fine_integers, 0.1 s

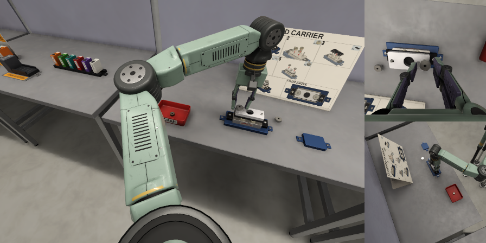R 673 -280 100, 0 0 -100, 35 94 -1, 38. Camera 235 -8 498, 68 -7 -73, -11 -99 0
67285,-27954,9963,-5502,-30896,77,3823

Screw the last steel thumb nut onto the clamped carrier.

67250,-28251,10862,-5097,-30966,78,4085
